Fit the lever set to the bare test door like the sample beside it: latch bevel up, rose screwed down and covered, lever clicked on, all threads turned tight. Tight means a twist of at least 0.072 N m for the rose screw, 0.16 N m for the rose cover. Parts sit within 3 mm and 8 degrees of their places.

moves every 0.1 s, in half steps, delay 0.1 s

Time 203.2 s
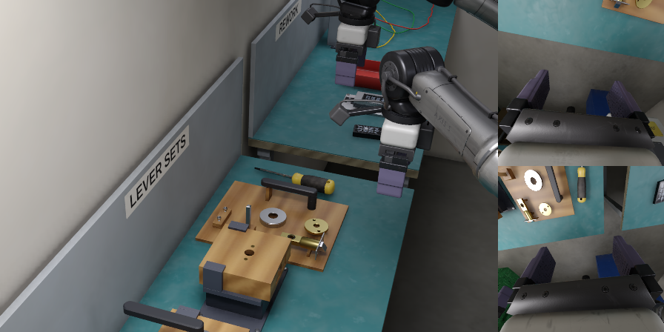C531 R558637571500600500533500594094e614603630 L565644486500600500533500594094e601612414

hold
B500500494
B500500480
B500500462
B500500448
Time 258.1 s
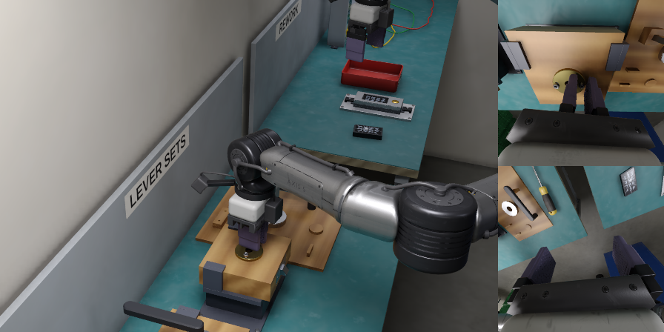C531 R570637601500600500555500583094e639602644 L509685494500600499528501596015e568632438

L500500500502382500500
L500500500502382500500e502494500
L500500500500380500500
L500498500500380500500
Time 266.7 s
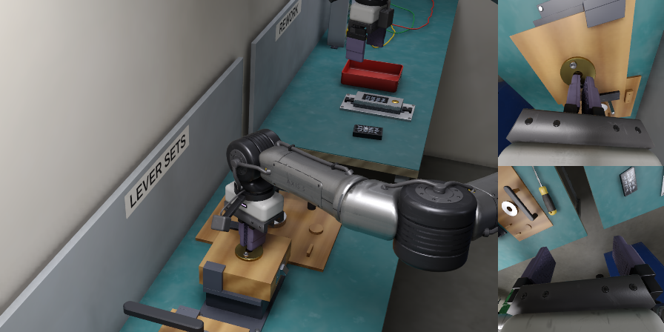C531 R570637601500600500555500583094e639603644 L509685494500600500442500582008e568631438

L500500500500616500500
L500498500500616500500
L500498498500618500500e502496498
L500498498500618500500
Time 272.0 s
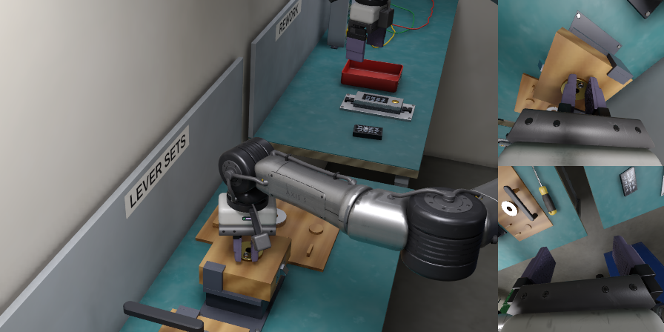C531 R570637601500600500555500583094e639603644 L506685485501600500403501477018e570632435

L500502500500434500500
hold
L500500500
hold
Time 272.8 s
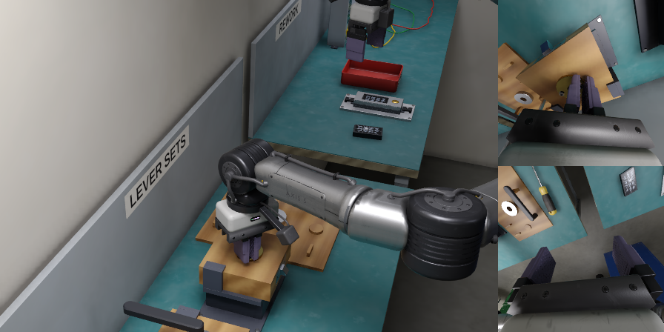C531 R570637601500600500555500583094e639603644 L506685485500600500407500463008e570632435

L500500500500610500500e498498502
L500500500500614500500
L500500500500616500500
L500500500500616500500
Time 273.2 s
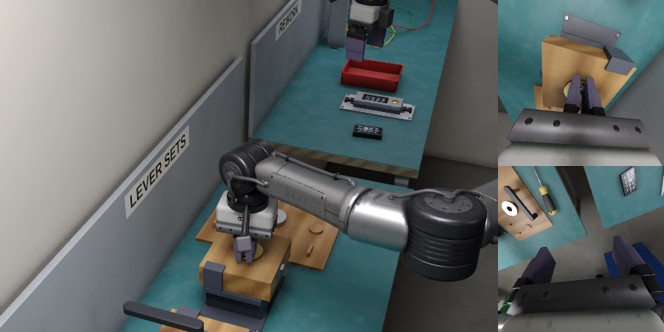C531 R570637601500600500555500583094e639603644 L506685485500600500410500545008e570633435

L500500500500614500500e502494500
L500500498500614500500
L500500498500614500500
L500500498498616500500
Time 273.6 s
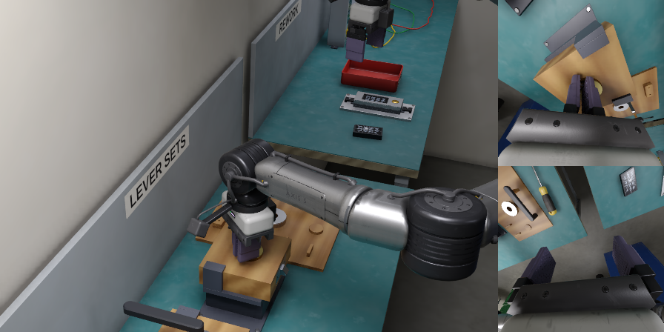C531 R570637601500600500555500583094e639603644 L506685485500600500465500594008e570632435

L500500498500616500500
L500500498500614500500e500496500
L500500498500614500500
L500500498500616500500
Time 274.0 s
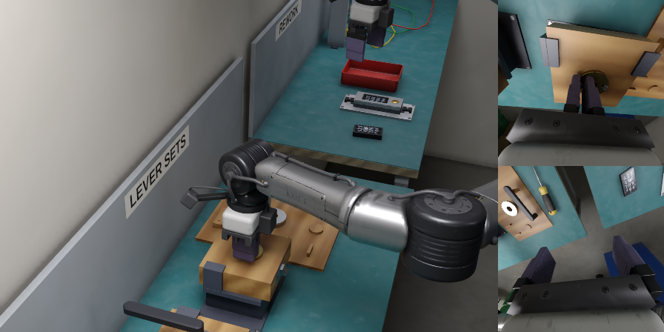C531 R570637601500600500555500583094e639602644 L506685485500600500557500582008e570632435

L500500498498616500500
L500500498498614500500
L500500498500614500500e502494500
L500500498500614500500
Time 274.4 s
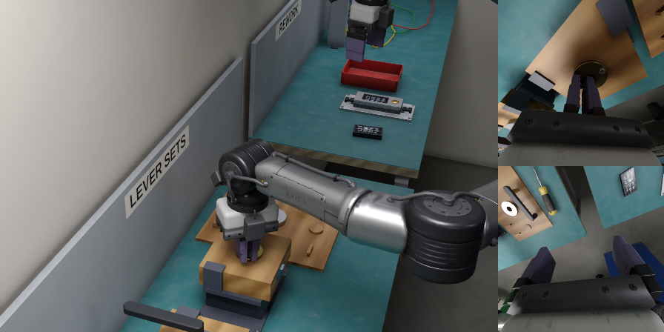C531 R570637601500600500555500583094e639603644 L506685485500600500599500511008e570633435

L500500498500616500500
L500500498500616502500
L500500498500614502500
L500500498500614500500e498496502
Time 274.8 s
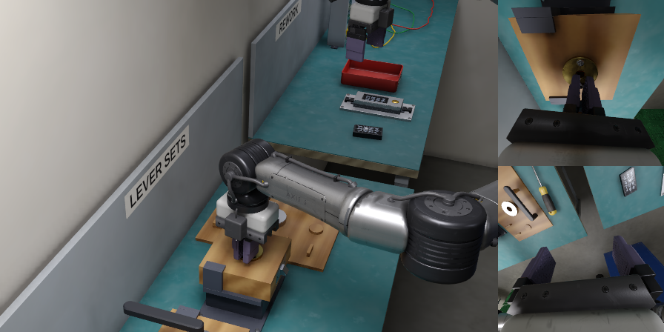C531 R570637601500600500555500583094e639603644 L506685485500600500573500432008e570634434

L500500498500616500500
L500500498500616500500
L500500498500614500500
L498500498500610500510
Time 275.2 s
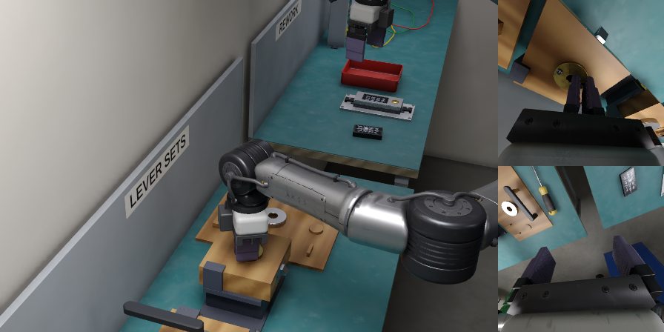C531 R570637601500600500555500583094e639603644 L506685485500600500496500400008e570634435

L498500498500592502507e498496502
L498500498500566502500
L500500500500536500500
hold
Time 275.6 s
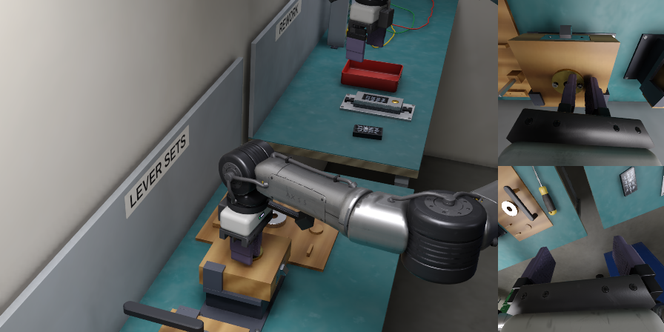C531 R570637601500600500555500583094e639603644 L506685485500600500449500414018e570633435

hold
hold
hold
hold
L500500500500450500500
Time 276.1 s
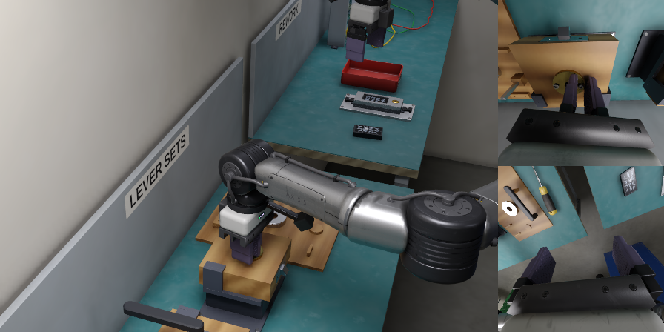C531 R570637601500600500555500583094e639603644 L506685485500600500447500415015e570633435

L500500500500400500500
L500500498500382500500
L500500500500382500500e502492500
L500500500500382500500
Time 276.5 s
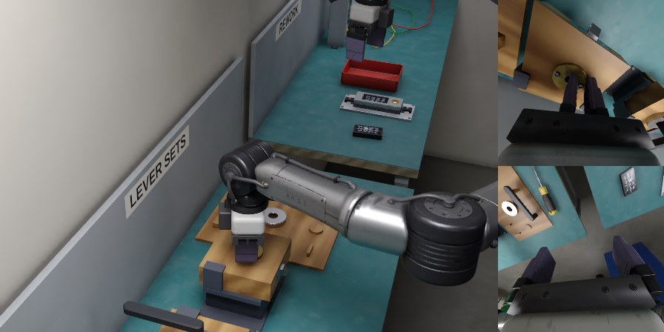C531 R570637601500600500555500583094e639603644 L506685485500600501524500403015e570633435

L500498500500380500500
L500500500500380500500
L500500500500380500500
L500500500500380500500e498496502
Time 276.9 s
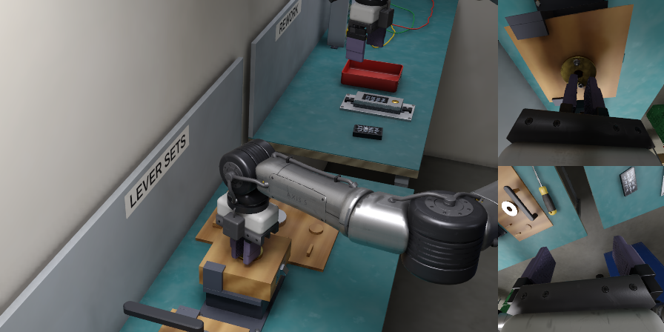C531 R570637601500600500555500583094e639603644 L506685485499600500591501458015e570634434

L500500500500380498500
L500500500500382500500
L500500500500382500500
L500500500500380500500e496494504
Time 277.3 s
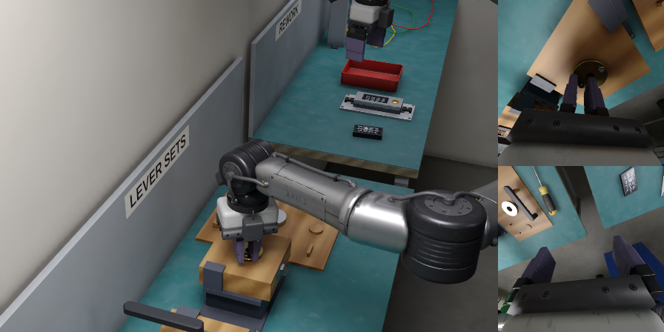C531 R570637601500600500555500583094e639603644 L506685485500600500590500544015e570633434

L500500500500380500500
L500498500500380500500
L500502500500380500500
L500500500500380500500e498498502
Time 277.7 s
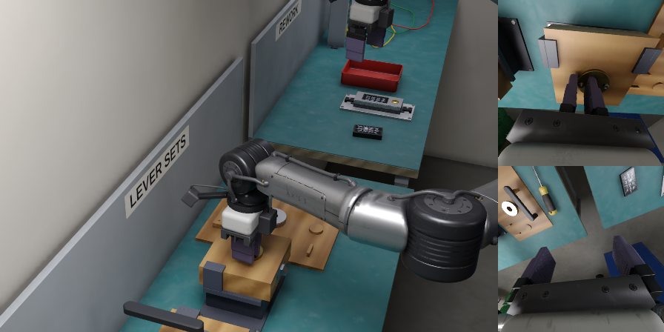C531 R570637601500600500555500583094e639603644 L506685485500600500522500598015e570633435

L500500500500382500500
L500500500500382500500
L500500500500380500500e502494500
L500500500500380500500
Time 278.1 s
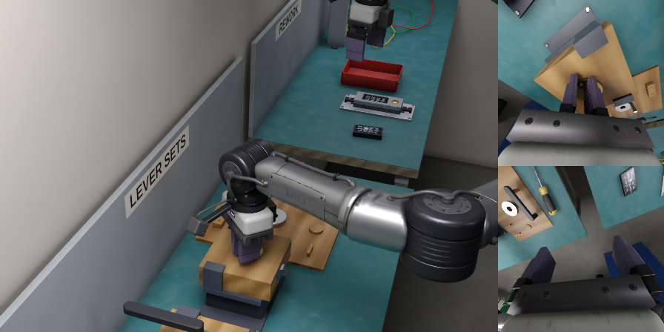C531 R570637601500600500555500583094e639603644 L506685485500600499438501578015e570632435

L500498500500380500500
L500500500500380500500
L500500500500382502500
L500500500500382502500e500496500
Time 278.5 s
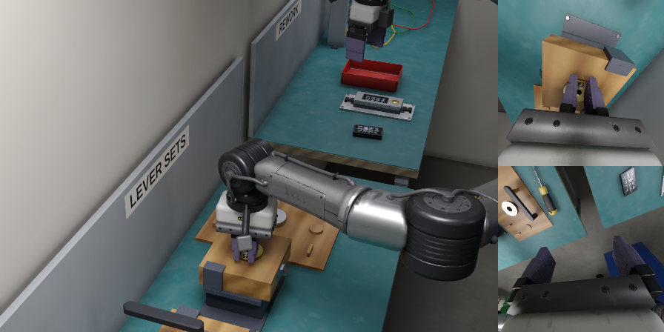C531 R570637601500600500555500583094e639603644 L506685485500600500400500501015e570633435

L500500500500388500485
L500500500502430500500
L500502500500474500500
L500500500500496500500
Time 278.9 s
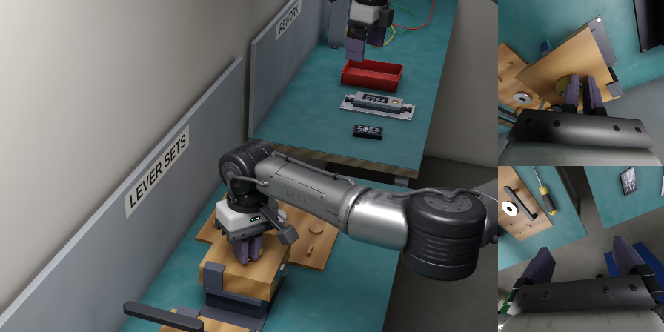C531 R570637601500600500555500583094e639603644 L506685485500600500413500450009e570632435

hold
hold
L500500500500508500500
L500500500500548500500
L500500500500592500500
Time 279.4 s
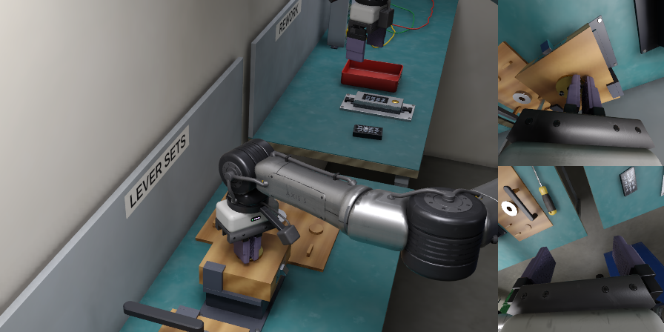C531 R570637601500600500555500583094e639603644 L506685485500600500411500455008e570632435

L500500498500610500500e498496502
L500500498500614500500
L500500500500616500500
L500500500500616500500
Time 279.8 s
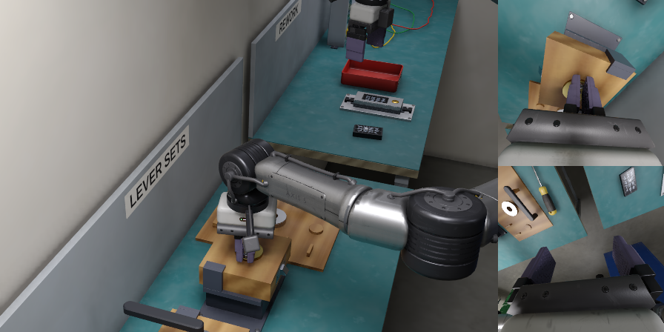C531 R570637601500600500555500583094e639603644 L506685485500600500403500524008e570632435

L500500500500614500500e498498502
L500500498500614500500
L500500498500614500500
L500500498500614500500
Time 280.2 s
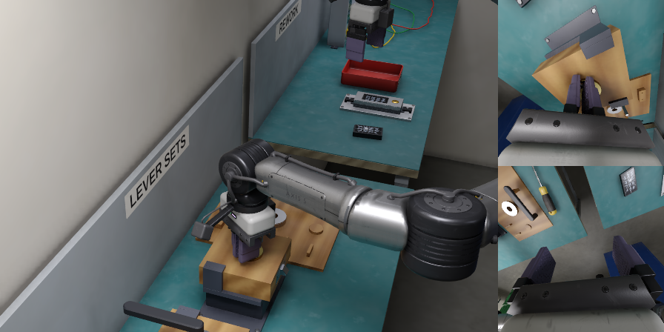C531 R570637601500600500555500583094e639603644 L506685485500600500465500594008e570633435

L500500498500616500500e502494500
L500500498500616500500
L500500498498614500500
L500500498498614500500
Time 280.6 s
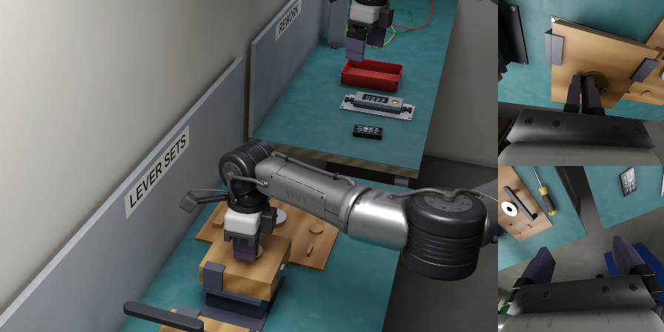C531 R570637601500600500555500583094e639603644 L506685485500600500548500588008e570633435

L500500498500616500500
L500500498500616500500
L500500498500614500500e500498500
L500500498500614500500
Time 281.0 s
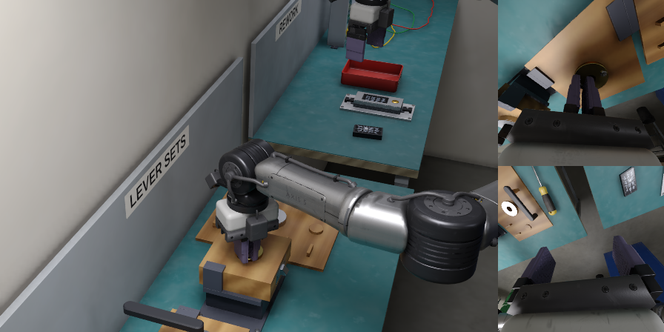C531 R570637601500600500555500583094e639603644 L506685485500600500598500521008e570633435

L500500498500614500500
L500500498500616500500e498498502
L500500498500616502500
L500500498500614502500
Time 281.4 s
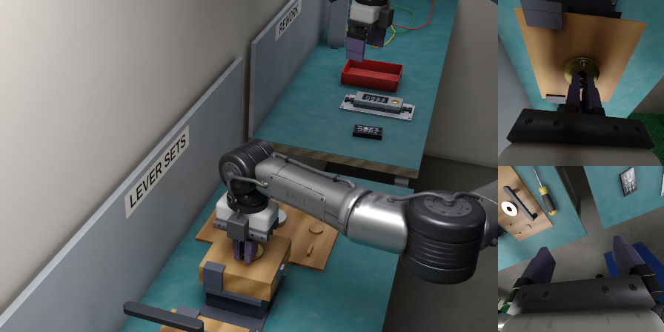C531 R570637601500600500555500583094e639603644 L506685485500600500580500440008e570633435

L500500498500614500500
L500500498500616500500e498498502
L500500498500616500500
L500500498500610500510
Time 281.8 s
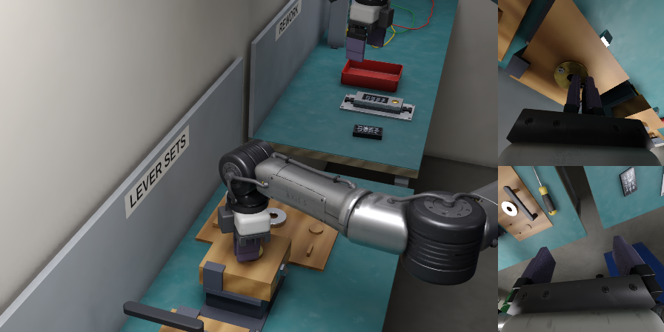C531 R570637601500600500555500583094e639603644 L506685485500600501507501400008e570633435

L500500498500590502507
L500500498500566502500
L500500498500536500500
hold
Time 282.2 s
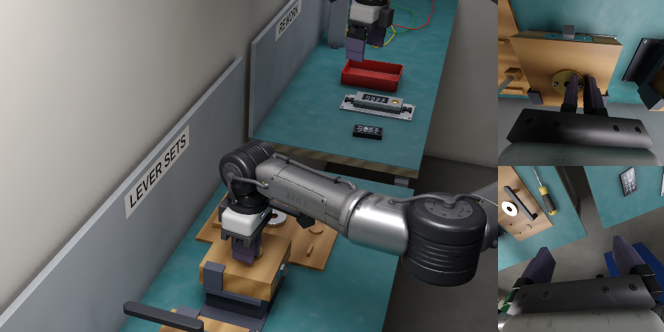C531 R570637601500600500555500583094e639603644 L506685485500600501449500414015e570634434

L498500502500502500500
hold
hold
hold
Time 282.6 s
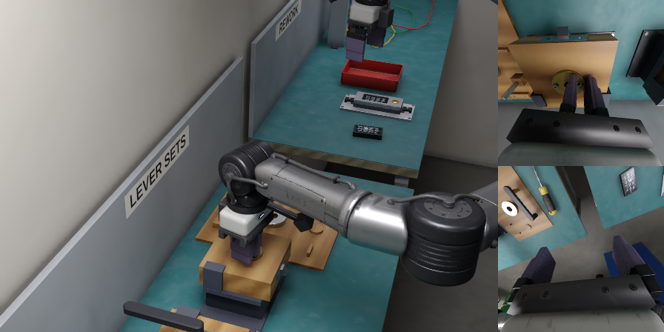C531 R570637601500600500555500583094e639603644 L506685485500600500447501415015e570634435

L500500500500450500500e502492500
L500500500500400500500
L500498502500382500500
L500500500500382500500
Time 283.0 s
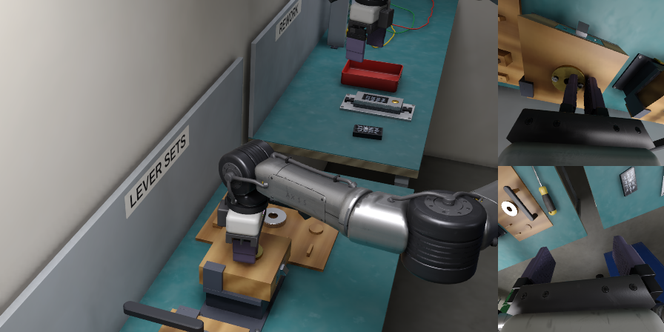C531 R570637601500600500555500583094e639603644 L506685485500600500502500400015e570633435

L500500500500380500500
L500500500500380500500e498496502
L500500500500380500500
L500498500500380500500
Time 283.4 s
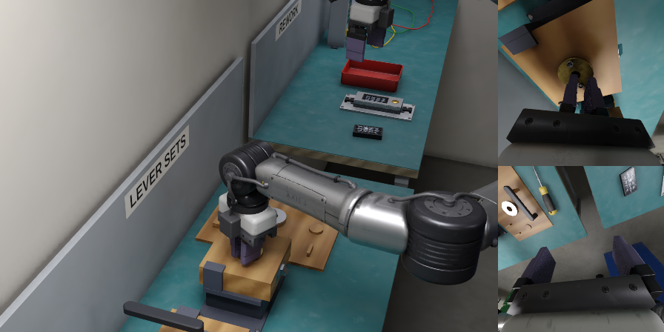C531 R570637601500600500555500583094e639603644 L506685485499600500579501439015e570633435

L502500500500382498500e502494500
L500500500500382500500
L498500500500380500500
L500500500500380500500
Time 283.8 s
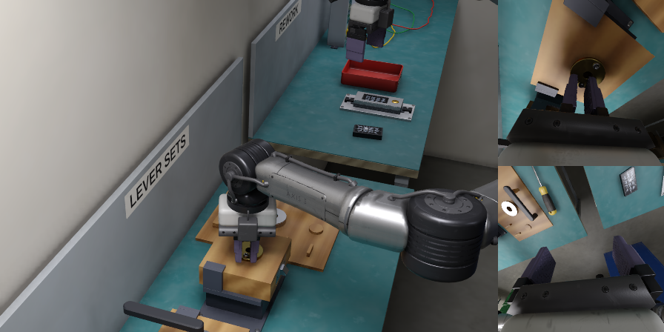C531 R570637601500600500555500583094e639603644 L506685485499600500599501512015e570633435

L502500500500380500500
L500500500500380500500e502492500
L500500500500382500500
L500498500500382500500
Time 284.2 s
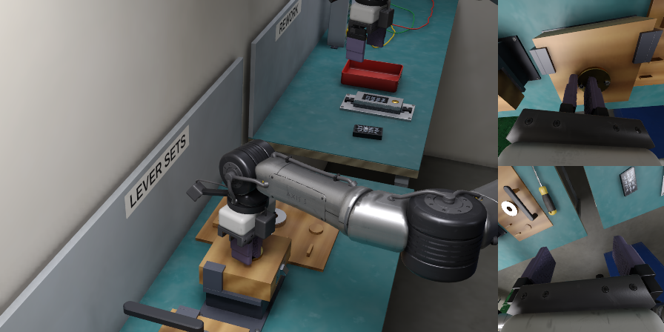C531 R570637601500600500555500583094e639603644 L506685485500600500543500590015e570632435

L500502500500380500500
L500500500500380500500
L500500500500380500500e498496502
L500500500500380500500
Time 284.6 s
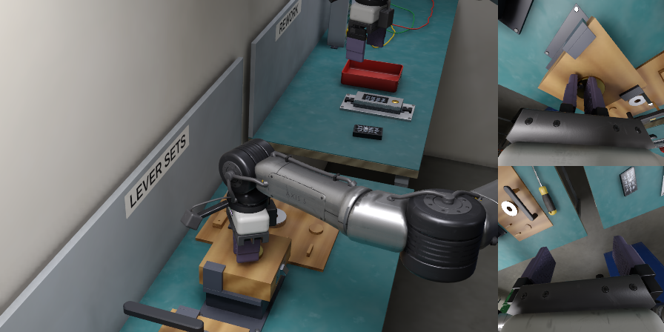C531 R570637601500600500555500583094e639603644 L506685485500600499457501590015e570633435

L500500500500380500500
L500500500500382500500
L500500500500382500500e504494498
L500500500500380502500
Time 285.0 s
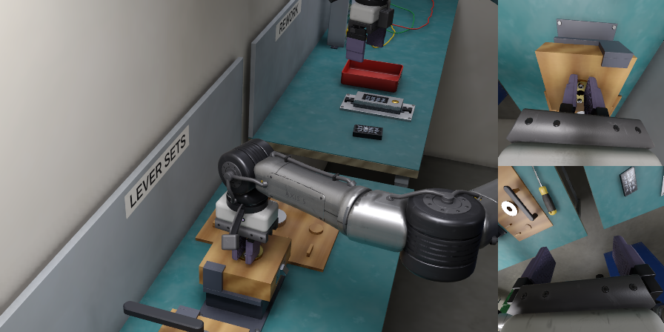C531 R570637601500600500555500583094e639603644 L506685485501600500403501523015e570632435

L500500500500380502500
L500502500500388500485
L500500500500430500500
hold
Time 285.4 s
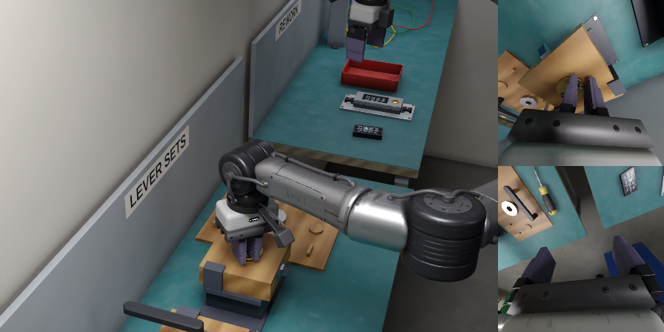C531 R570637601500600500555500583094e639603644 L506685485500600500413500451015e570633435

hold
L500500498500500500500
hold
L500500500500508500500
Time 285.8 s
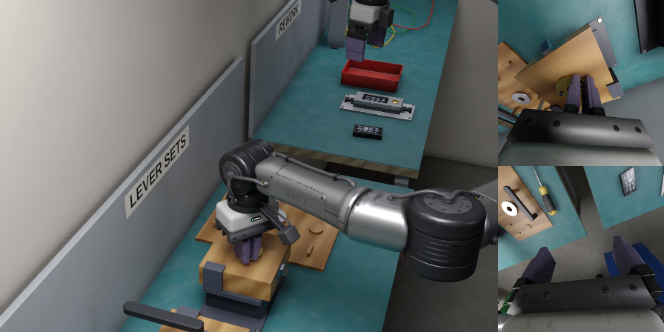C531 R570637601500600500555500583094e639603644 L506685485500600500414500450008e570633435

L500500500500548500500e502492500
L500500500500590500500
L500500498500610500500
L500500498500614500500
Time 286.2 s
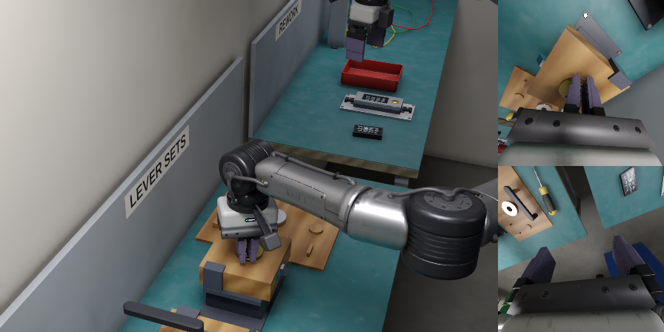C531 R570637601500600500555500583094e639603644 L506685485500600500400500503008e570632435

L500500498500614500500
L500500498500616500500e498496502
L500500498500616500500
L500500498500614500500
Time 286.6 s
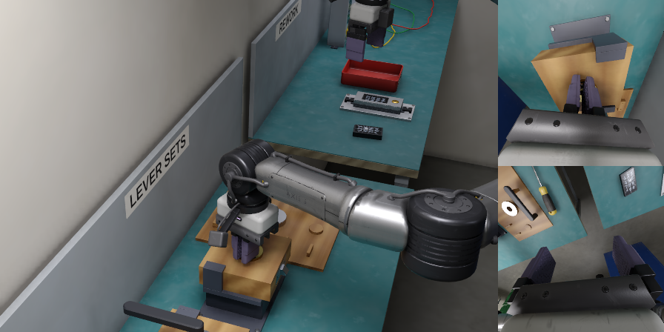C531 R570637601500600500555500583094e639603644 L506685485500600500437500578008e570632435

L500500498500614500500
L500500498500616500500
L500498498498616500500e498498502
L500498498498614500500
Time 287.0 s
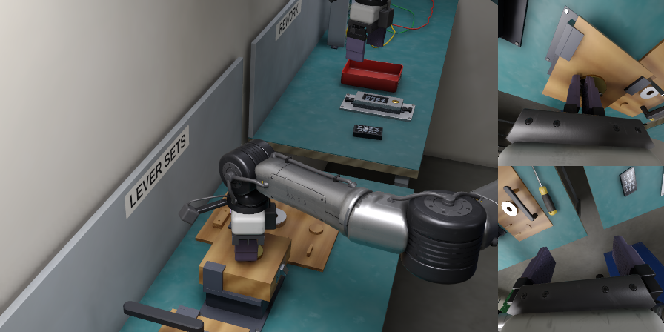C531 R570637601500600500555500583094e639603644 L506685485500600500518500598008e570633435

L500498498500614500500
L500498498500616500500e498496502
L500498498500616500500
L500498498500614500500
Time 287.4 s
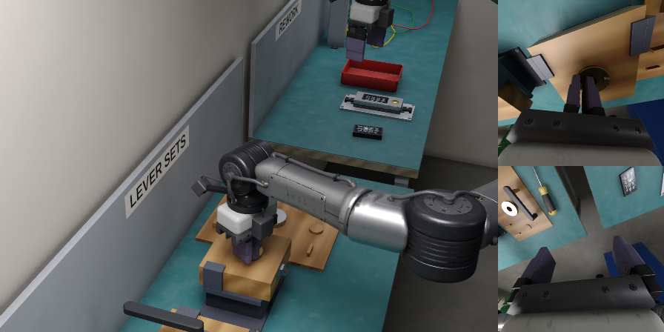C531 R570637601500600500555500583094e639603644 L506685485500600500586500551008e570633435

L500498498500614500500
L500498498500614500500
L500498498500614502500e500498500
L500498498500616502500
